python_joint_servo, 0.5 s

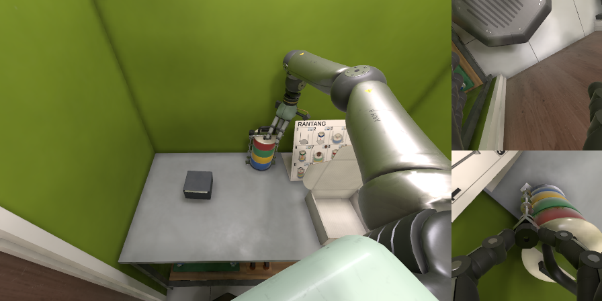R joints 97 42 -119 38 -78 22 -27, 620 -540 1053, 0 0 -100, -42 91 0, 20, tips 0 -20 144, 23 87 140, 0 18 146, -23 89 140. L joints -42 4 -8 127 0 -97 -45, 163 196 815, -22 0 -98, -56 82 12, 126, tips 0 76 145, 23 -74 147, 0 -74 147, -23 -74 147. Torso joints 870. Base. Head -24 46. Camera 127 -35 1597, 63 -28 -72, -41 -91 0
right.servo_j([1.685, 0.728, -2.077, 0.665, -1.367, 0.391, -0.478])
right.gripper.move(0.020)
right.move_thumb(0.000, -0.020, 0.144)
right.move_index(0.023, 0.087, 0.140)
right.move_middle(0.000, 0.018, 0.146)
right.move_ring(-0.023, 0.089, 0.140)
left.servo_j([-0.730, 0.077, -0.147, 2.214, -0.004, -1.696, -0.790])
left.gripper.move(0.126)
left.move_thumb(0.000, 0.076, 0.145)
left.move_index(0.023, -0.074, 0.147)
left.move_middle(0.000, -0.074, 0.147)
left.move_ring(-0.023, -0.074, 0.147)
torso.move(0.870)
base.move(0.000, 0.000, 0.000)
head.move(-0.422, 0.800)

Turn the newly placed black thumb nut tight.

right.servo_j([1.722, 0.738, -2.159, 0.726, -1.317, 0.433, -0.595])
right.gripper.move(0.025)
right.move_thumb(0.000, -0.022, 0.144)
right.move_index(0.023, 0.093, 0.136)
right.move_middle(0.000, 0.020, 0.146)
right.move_ring(-0.023, 0.092, 0.138)
left.servo_j([-0.730, 0.078, -0.148, 2.216, -0.004, -1.697, -0.789])
head.move(-0.420, 0.800)
